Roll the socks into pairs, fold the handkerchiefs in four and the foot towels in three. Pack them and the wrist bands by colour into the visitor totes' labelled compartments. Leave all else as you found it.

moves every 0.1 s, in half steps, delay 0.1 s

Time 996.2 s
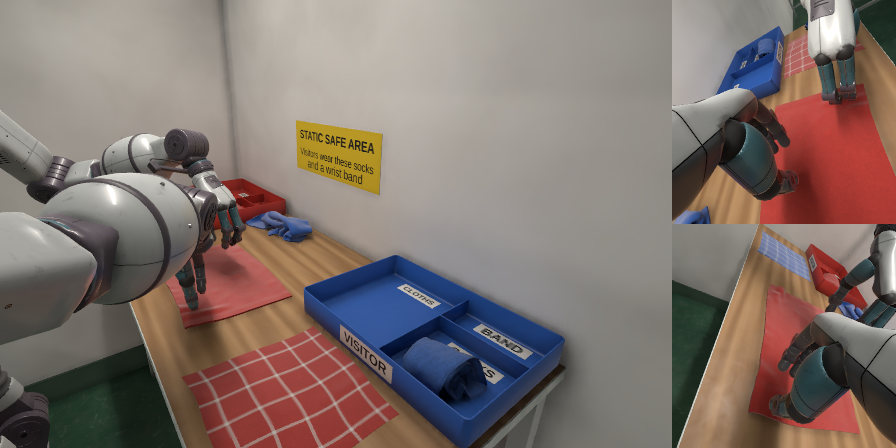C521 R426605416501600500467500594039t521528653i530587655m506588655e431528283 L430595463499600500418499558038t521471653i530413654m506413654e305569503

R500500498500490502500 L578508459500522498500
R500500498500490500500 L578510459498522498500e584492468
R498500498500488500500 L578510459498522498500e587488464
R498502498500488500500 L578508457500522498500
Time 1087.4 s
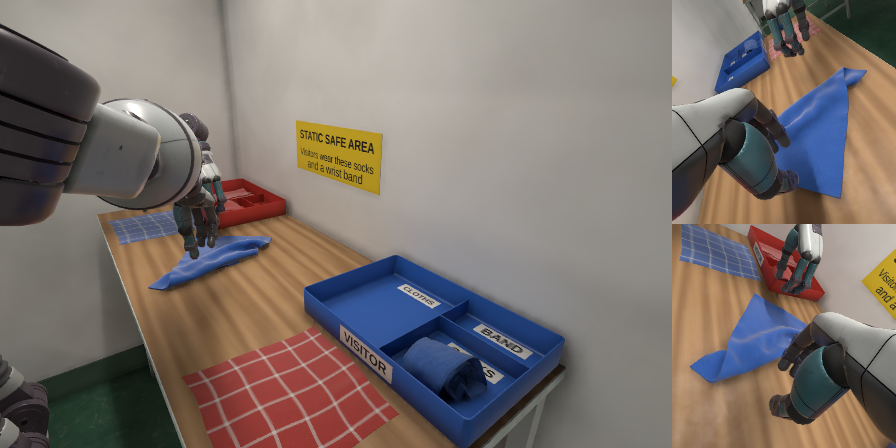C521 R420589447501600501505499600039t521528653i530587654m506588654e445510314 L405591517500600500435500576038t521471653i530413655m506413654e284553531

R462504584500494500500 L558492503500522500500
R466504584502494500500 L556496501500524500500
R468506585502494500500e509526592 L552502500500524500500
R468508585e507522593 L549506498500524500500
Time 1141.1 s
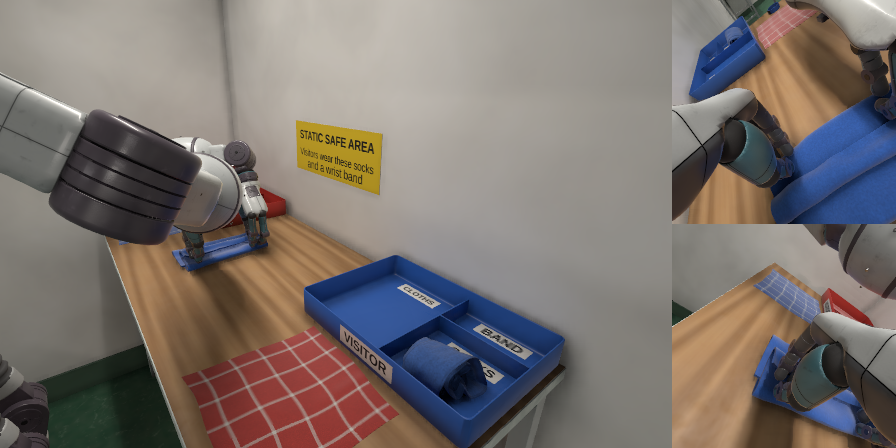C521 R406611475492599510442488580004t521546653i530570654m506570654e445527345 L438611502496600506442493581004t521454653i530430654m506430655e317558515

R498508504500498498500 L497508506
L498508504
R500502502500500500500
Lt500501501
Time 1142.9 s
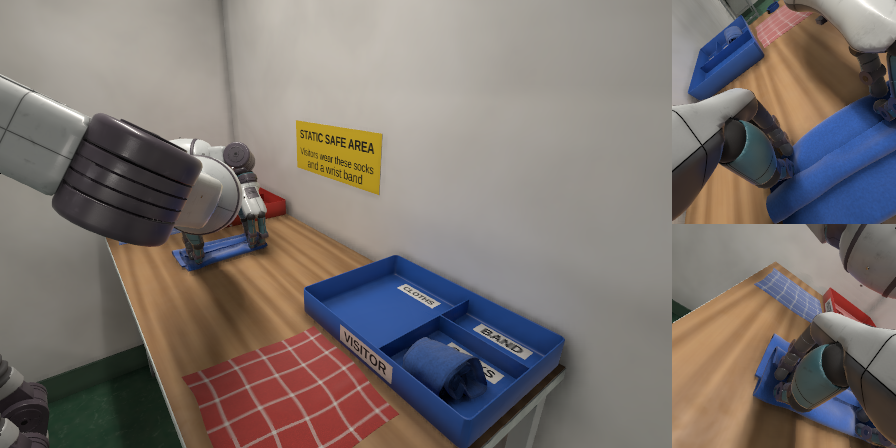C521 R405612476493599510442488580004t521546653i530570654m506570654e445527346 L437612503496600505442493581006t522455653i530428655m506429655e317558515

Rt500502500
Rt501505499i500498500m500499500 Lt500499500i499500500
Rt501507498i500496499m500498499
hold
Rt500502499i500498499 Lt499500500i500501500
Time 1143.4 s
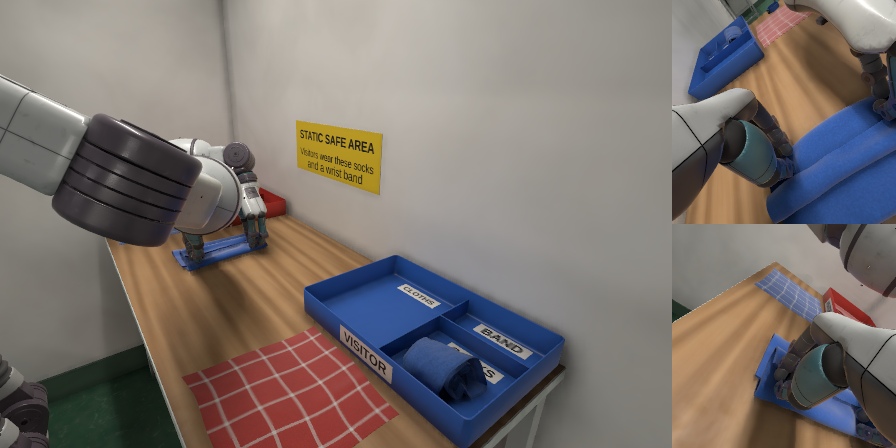C521 R405612476493599510442488580000t522551651i530567653m506569653e445527346 L437612503496600506442493581005t522455653i529429654m506429655e317558515

Rt500499500i499500500m500499500 Li501501500
R500502502t500495501i500505501m500504501 L500502502t499504500i501496500m500494500
R498500504t499478504i500521504m500518503 L500502504t499509500i501491500m500489500
R497500506t499460503i500533503m500533503 L497502506t500513500i500486500m500485500
R497500508t500458500i500534500m500535500 L495502507t500513500i500484500m500484500
R497502506t500464497i500530497m500527498 L495502507t500511500
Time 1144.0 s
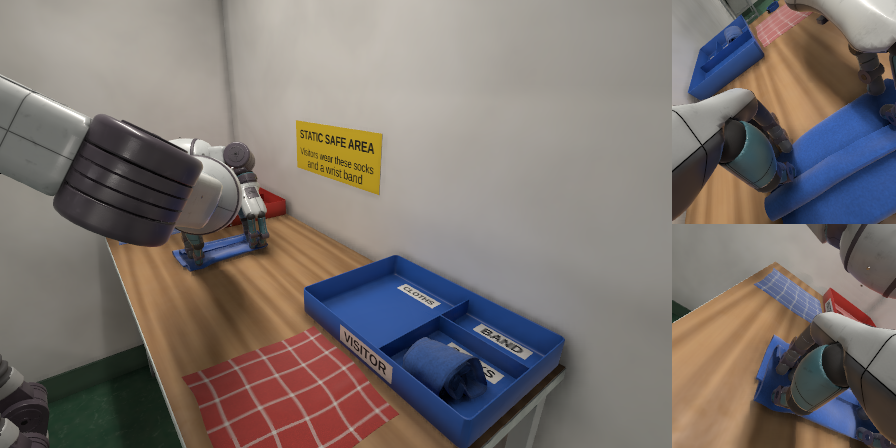C521 R405612477493599510442488580049t521524655i530594657m506593657e445528347 L437612503496600506442493581027t521465653i530418654m506416654e316558516

R495502505t501473496i500517498m500517498 L497500506t500509500i500492500m500493500
R496502503t501482496i500506499m500507499 L498502504t500509500i500493500m500494500
R496502503 L497502506t500510500i500492500m500493500
R495500505t501499500 L495502505t500511500i500490500m500491500
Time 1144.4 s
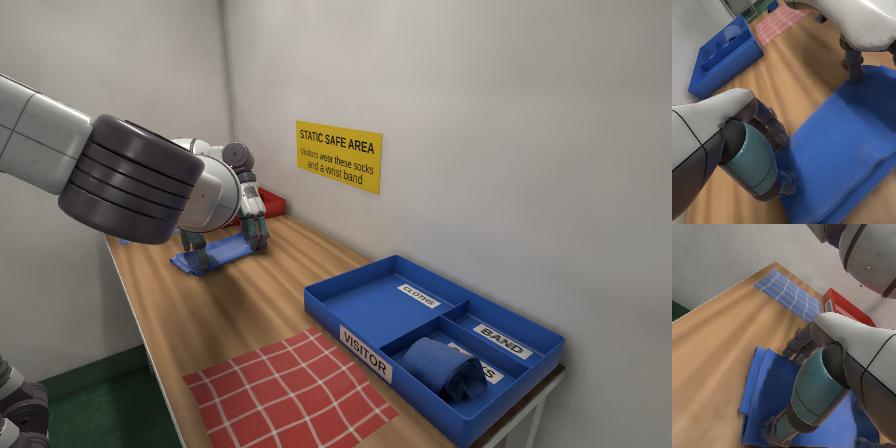C521 R404612478493599510441488580102t521493651i530615654m506615654e445528348 L436612505496600506442493581050t521476653i530406654m506406654e315558516

R495500505t500512503i500497501m500498500 L495502505t500512500i500490500m500490500
R495500505t500518504i500494501m500496500 L495502505t501512500i500489500m500489500
R495502505t500518502i500493500m500496500 L495504505t501512500i500489500m500489500
R495502505t500511501m500497500 L495504505t500509500i500491500m500491500
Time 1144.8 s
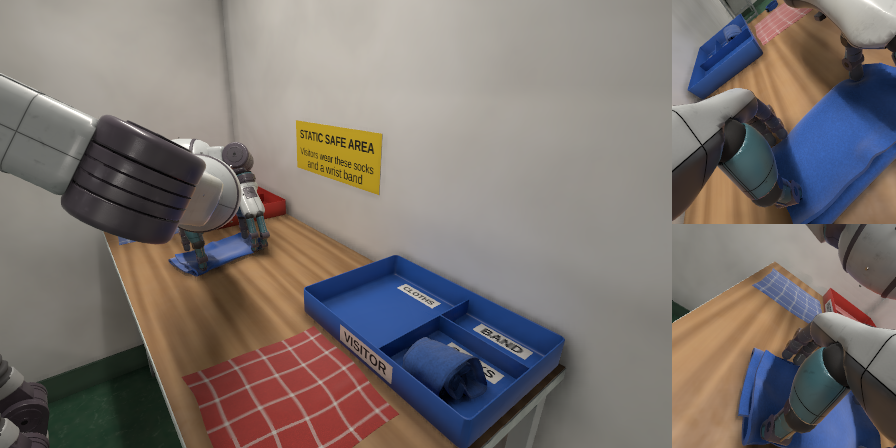C521 R403612479493599510442488580087t521503654i530610655m506612654e445528349 L435613506496600506442493581078t521491653i530393654m506393654e315558517

R495502505t500505500m500497500 L497504506
R495500505i500499500m500496500 L497502508t500503500
R495500507 L495502507t500502500
R495502507t500500499 L495502507
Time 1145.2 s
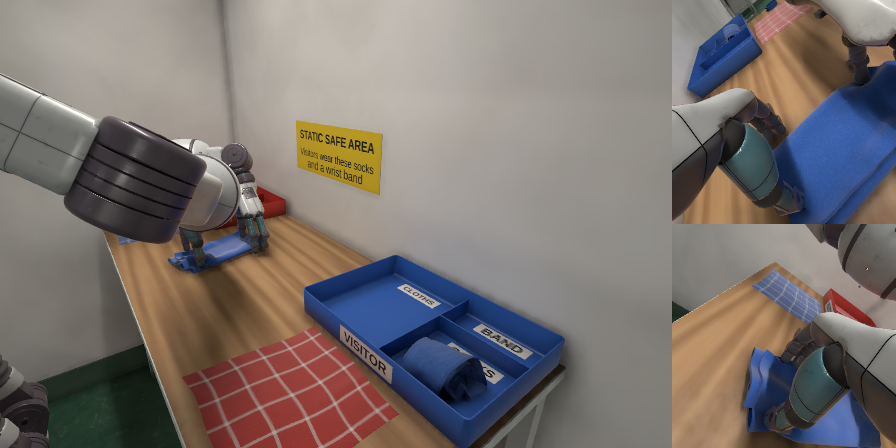C521 R402612480493599510442488580076t521510654i530606655m506608654e445528350 L434613507496600506442493581092t521498653i530386654m506386654e314558517

R495502505m500499500 L495504505
R495500505i500499500m500498500 L495504505
R495500505 L495504505
R495500505i500498500m500498500 L495502505
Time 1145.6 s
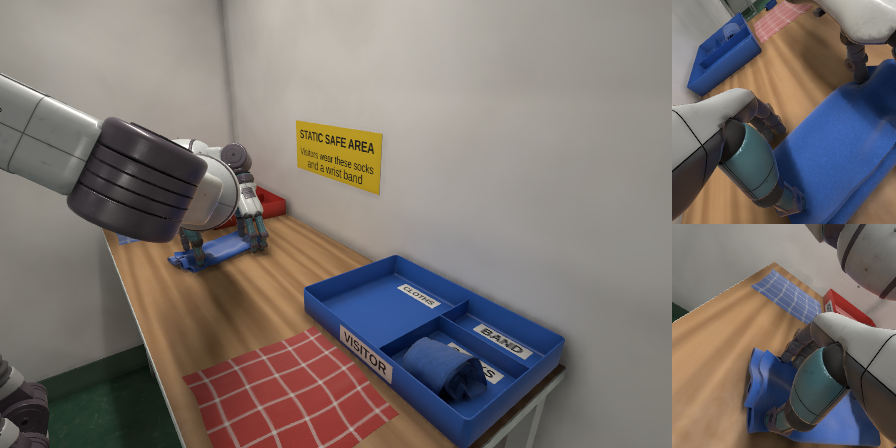C521 R401612481493599510442488580076t521510653i529606655m506606654e445529351 L433614508496600506442493581092t521498653i530386654m506386654e313558517

R495502505t500501500 L495502507
R495502505 L495502507498500500500
R495502505m500499500 L497502506
R497500506 L497502506
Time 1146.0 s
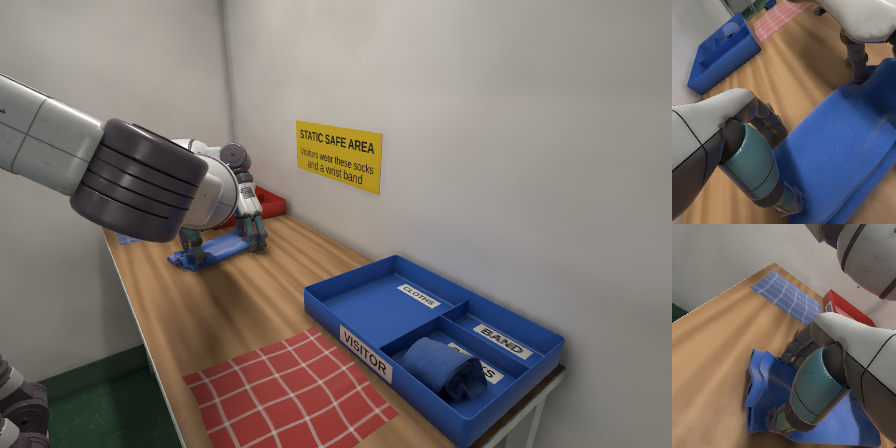C521 R401612482493599510441488580074t521510653i529604655m506605654e444529353 L432614510496600505442493581092t521498653i530386654m506386654e312558518

R497500506m500499500 L495502505
R495502505 L495502505
R495502507m500499500 L495502505
R495500507t501501500 L495502505
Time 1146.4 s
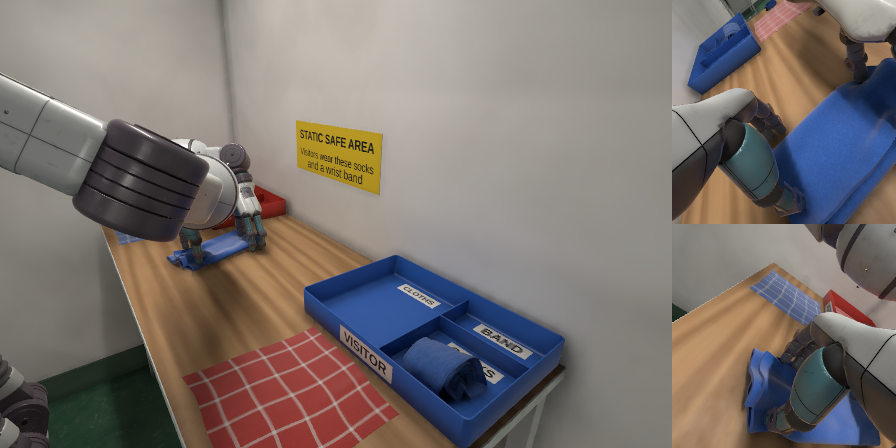C521 R400612483493599510442488580074t521510653i529604655m506604654e444530354 L432614511496600505442493581092t521498653i530386654m506386654e312558518

R495500505i500499500 L495502505
R496502503 L498502504t500500499
hold
R500500502t500501500m500499500 L500502502
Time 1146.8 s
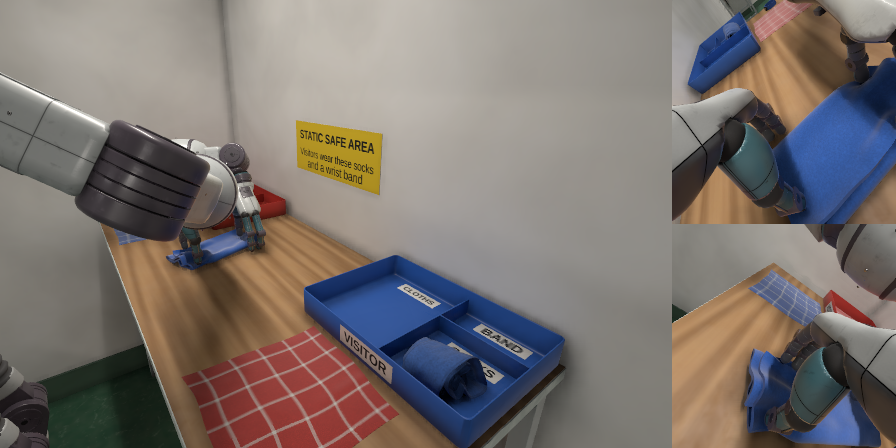C521 R399612485493599510442488580073t521511653i529604655m506604654e444530355 L431614512496600505442493581092t521498653i530386654m506386654e311558519

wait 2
Lt500501501
Ri500499500
R500498500500498500500t501508501i500495500m500497500 L500496500t500494500i500504500m500504500
R500490500498498498500t501520499i500488499m500494499 L498488502t500490500i500508500m500507500
R500482502498496498500t502530496i500481498m500489498 L498480502t500488500i500510500m500510500
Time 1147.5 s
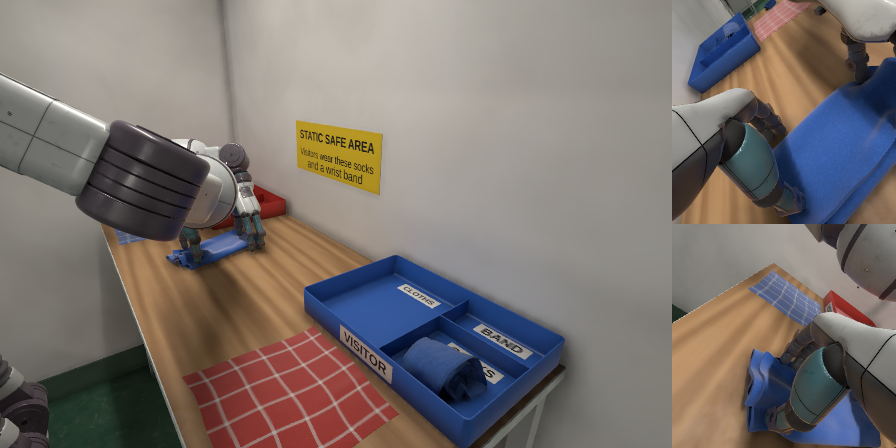C521 R399612485493599510441488580065t521515653i529600655m506601654e444529355 L431613512496600505442493581087t522495653i530388654m506388654e311558519

R496480503496494498500t502531494i500479497m500487498 L496472503498498498500t500489500i500511500m500510500
R492484503496490498500t502521495i500484497m500487498 L489474505498496498500t500489500i500511500m500511500
R489490505496488498500t500508499m500490500 L483482508498492500500t500491500i500505500m500510500
R489496505496488498500t499497502i500498501 L479492509498488500500t500498500i500505500m500505500
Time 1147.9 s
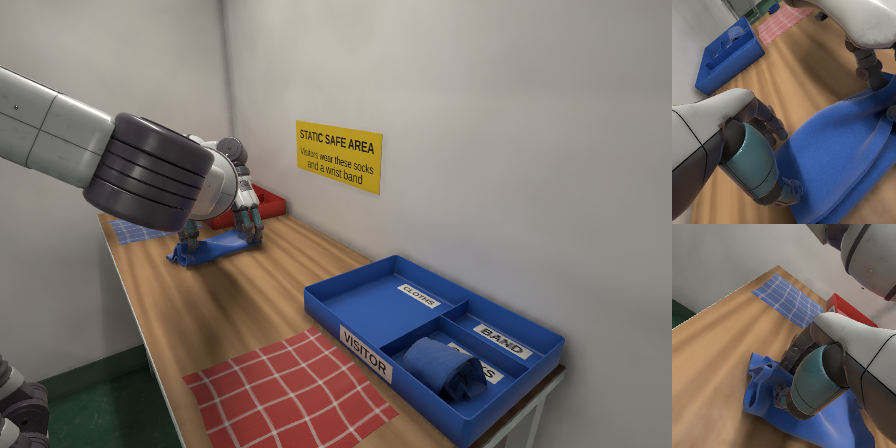C521 R398608485495600507436491577014t524547648i529578652m506586652e445527358 L429608513497600505440495580059t522481653i530402654m506401654e308557521

R487498506496488498500t499493502i500501501m500497501 L476498513498488498500t500498500i500504500m500503500
R487500506496488498500t499493502i500501501m500498501 L474500515498486498500t500497500
R487500506496488498500t499495502i500501501 L474498513498486498500t501484498i500510499m500506499
R487500505496490498500t499496502i500501501 L474500513498486498500t500499500i500501500m500501500
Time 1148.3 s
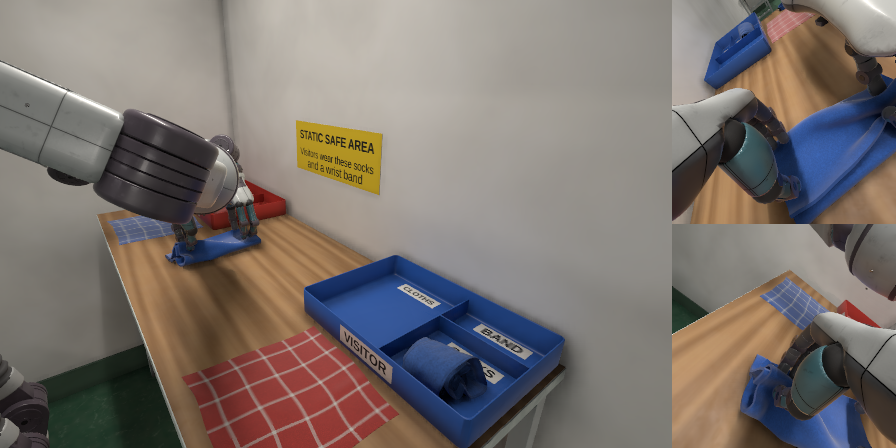C521 R395608486496600504430494571020t522540651i529579653m506581653e445527363 L424607515498600503432496573050t522477653i530407654m506406654e300559522

R487500506498488496500t500497501 L476500515498486498500i500498500
R487500506498488496500 L474502513496486500500
R487500505498488498500i500501501 L474500513498486500500
R489500505496490498500t500499501m500500501 L474500513498486498500
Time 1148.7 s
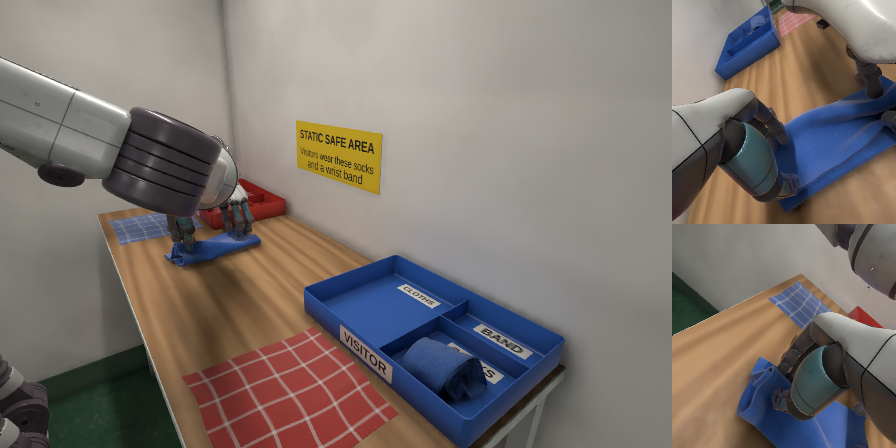C521 R393608487498600503424497565024t522536652i529579654m506581654e445527367 L419607518498600501425498566049t521477653i530407654m506407654e292560523

R489500505496490498500t500499501 L476502511498488498500t500501500
R489500505498492498500 L480502512498490498500
R494500503498494500500i500499500m500499500 L487500506498492500500
R496502502498496500500t500499500i501502500m500501500 L492500503
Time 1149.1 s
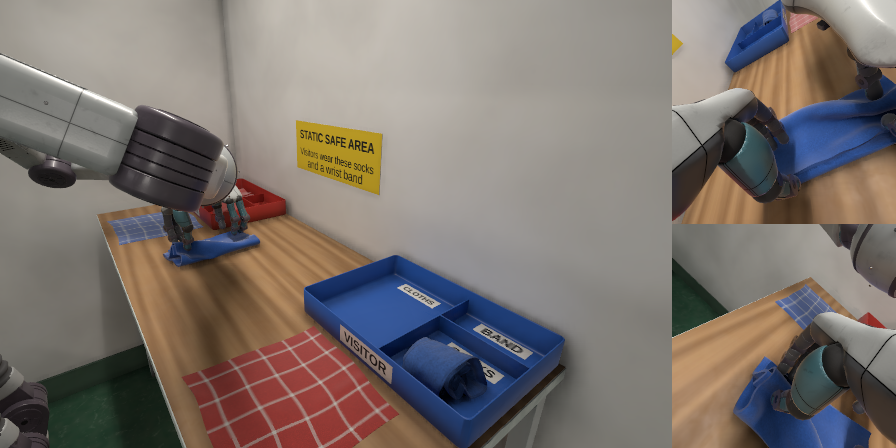C521 R391608488500600501420499560025t521535653i529580655m506581655e444526371 L415607520500600500420500560050t521477653i530407654m506407654e286561523

R498500502500498500500t500496500i501505500m500505500 L496502502500498500500
Rt500492500i500509500m500508500
R500500500t500490500i500510500m500510500
Rt500491500i500508500m500508500
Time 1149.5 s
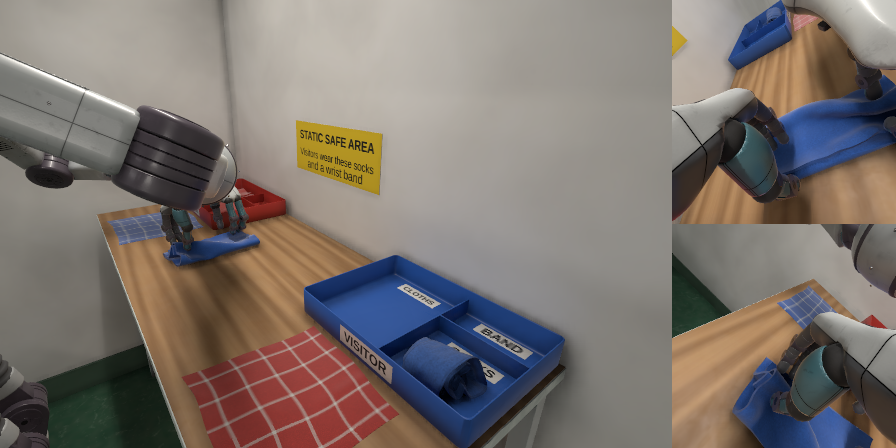C521 R390608488500600500419500559037t521529653i530587655m506587655e444526371 L414608521500600500419500558050t521477653i530407654m506407654e285561523

R500500500t500495500m500505500
Ri500502500
R500496500t500504500i500497500m500497500 L500498500t500498500i500502500m500502500
R503486504500502498500t500506500i500497500m500498500 L503492504500502498500t500499500i500500501m500500501
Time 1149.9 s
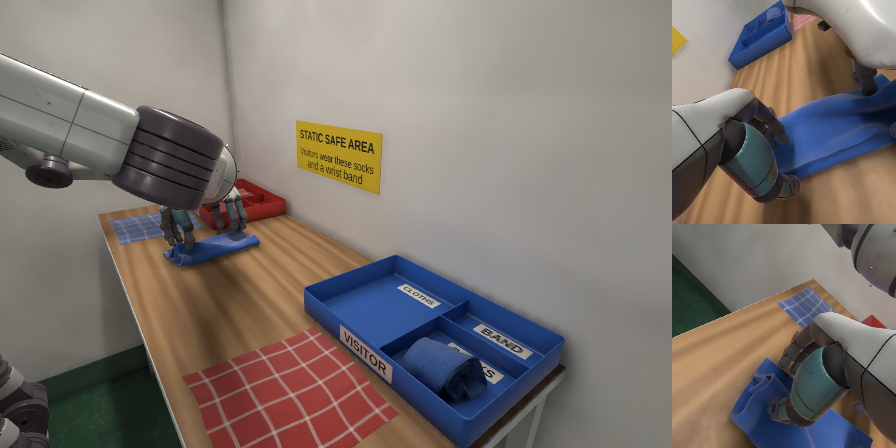C521 R390608488500600500419500559050t521523653i530593655m506593655e444526371 L414608521500600500419500558050t521477653i530407654m506407654e285561523

R505478507498504496500t500501500i500499500m500499500 L505486507498502496500t501490499i500505500m500503500
R503476508497504494500t500501500i500499500m500499500 L505488507497504494500t500498500i500502500m500502500
R499482510495506493500i500499500m500498500 L501494506497504496500t500497499i500504499
R496488514495506493500 L501496508497506496500t499502501i499500500m500501500
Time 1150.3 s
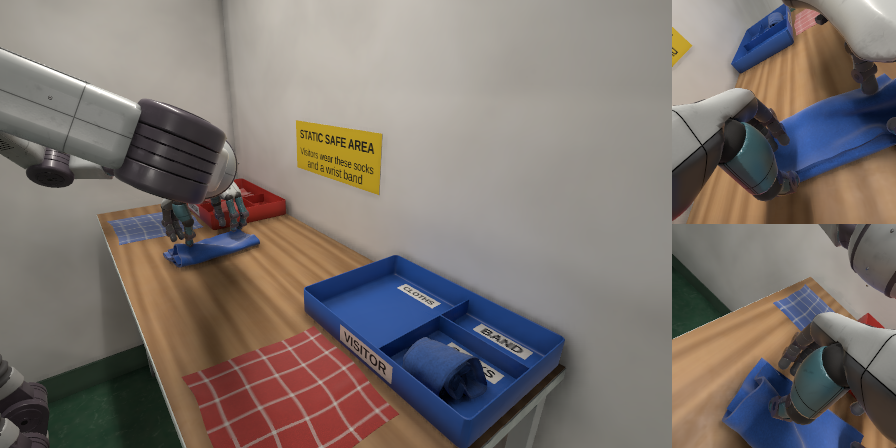C521 R391603490503600499421503561044t521526653i530590655m506591655e445523373 L415605522503600498420503560042t522472653i530410655m506409655e285560523

R496494518495506495500i500499500 L503496508497506494500i500501500m500501500
R494498519495506495500 L503498506495506493500
R492502519495506493500 L503502506495506495500
R492506517497506494500 L503504506497504496500
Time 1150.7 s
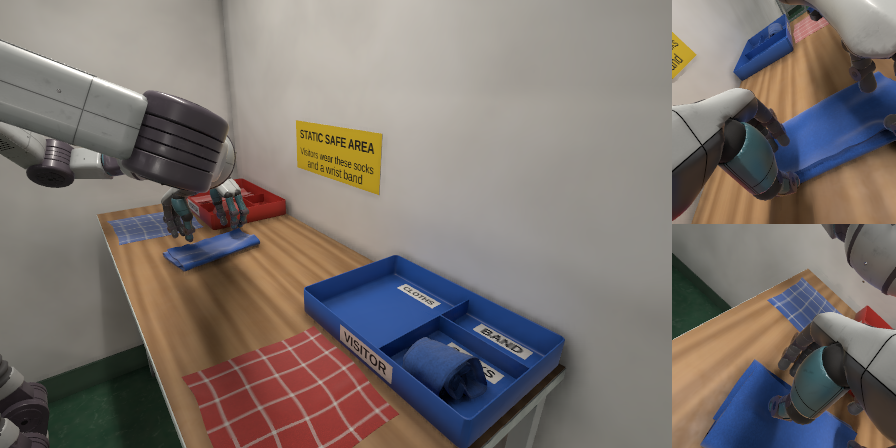C521 R390602493507600495424509564042t521527653i530589655m506589655e445522379 L416605523507600495423508563043t521474654i530411654m506410655e285561523

R494510515497506496500 L503508506497504494500
R497518510497504496500 L502514504495504493500
R500522504e496500514 L501514506495504493500
R498522502498502498500 L502514504497504496500i500499500
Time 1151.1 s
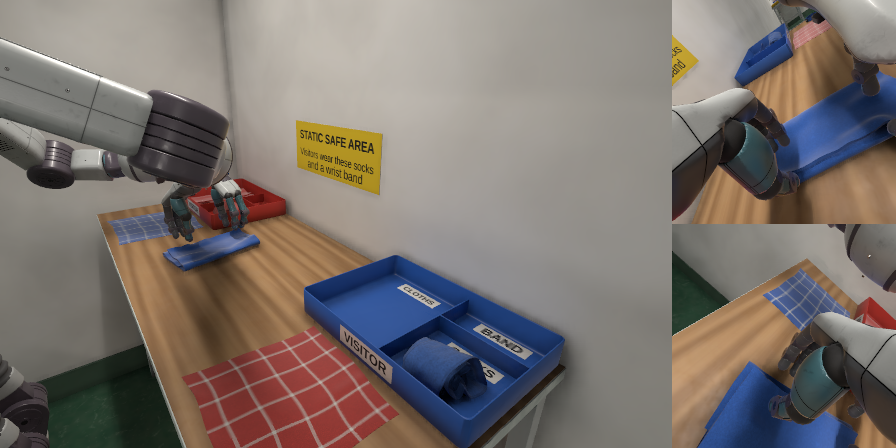C521 R390605496510599492427513567042t521527653i530589655m506589655e444522383 L416607524511599492426514565042t521474654i530411654m506410655e286562522

R500520500 L504512502497504496500
R500516500 L502510502
R502512500 L500508502498502498500
R500506500
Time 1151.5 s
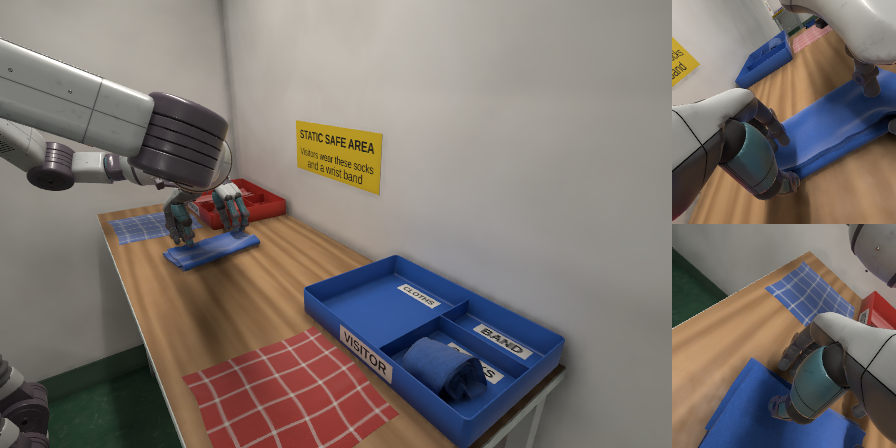C521 R390609496511599491427514567042t521527653i530589655m506589655e443523384 L417609525513599489427517567043t521474654i530410654m506410655e286562521

R500502500
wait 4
R498500500
R498502500
hold
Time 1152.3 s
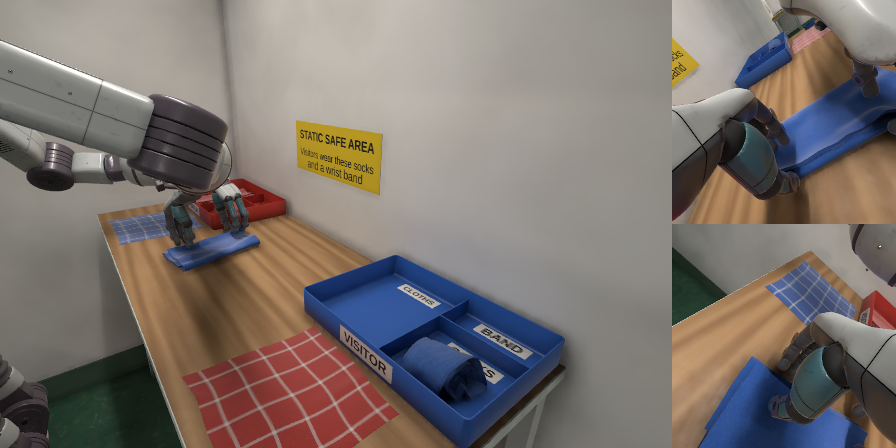C521 R389609496511599491427514567042t521527653i530589655m506589655e443523384 L417609525514598489428518567043t521474654i530410654m506410655e286562521

hold
hold
R498502498t500498500i500502500m500502500 L500502500t500502499i500498500m500498500
R498504496t500496500i500504500m500505500 L498504498t500504499i500496500m500496500
R497506494i500504500m500504500 L497508494500500502500t500504500
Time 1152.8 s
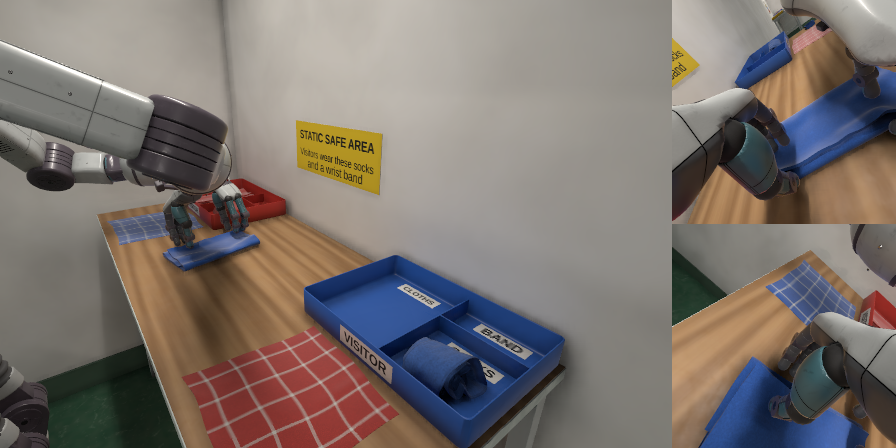C521 R389610495511599491427514567044t521526653i530590655m506590655e443524383 L417609525514598489428518567045t521474653i530409655m506409655e286563521

R495508493 L495510493
R495510491500500502500 L497512494500498502500
R495510491 L495512493
R497506494 L497508494
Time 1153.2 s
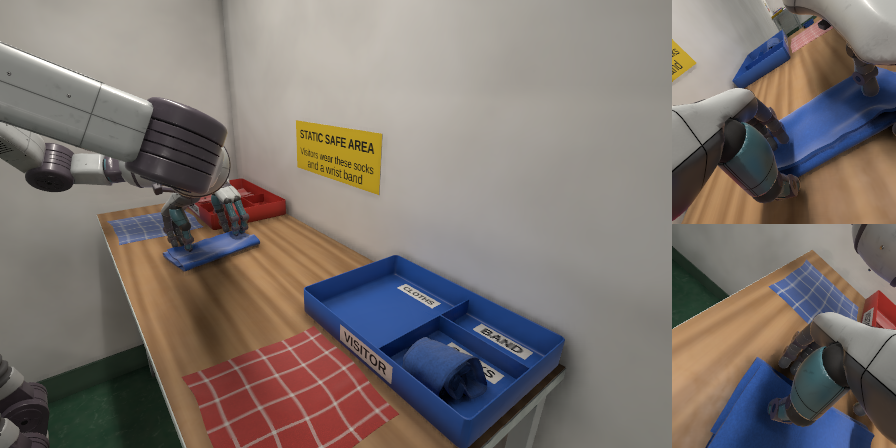C521 R388612494510599491427514567050t521523653i530593655m506593655e443525382 L416612524512599489427517566051t521478653i530406655m506407655e285563520

R498504496 L498506496
hold
hold
hold
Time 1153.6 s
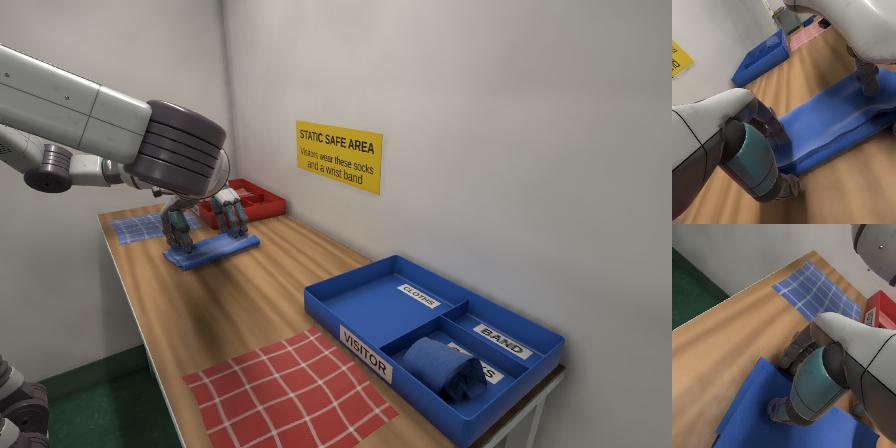C521 R388612493510599491427513567050t521523653i530593655m506593655e443525382 L416613523512599489427517566051t521478653i530406655m506407655e285564520

hold
R498502500 L498502500
R500506500 L500506500
R500508500 L500508498
R500508498 L502506498
